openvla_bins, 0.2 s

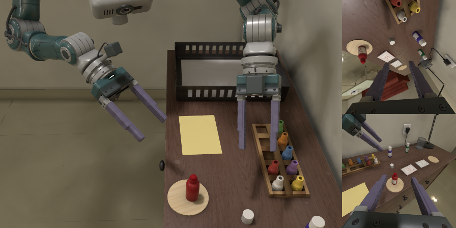R -43 24 674, 69 72 -9, -61 52 -60, 62. L 174 61 648, -1 100 1, 89 2 -45, 50. Camera 658, 0 -73 -68

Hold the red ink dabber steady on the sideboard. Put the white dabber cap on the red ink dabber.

143 135 128 123 140 123 198 127 142 119 117 83 130 159
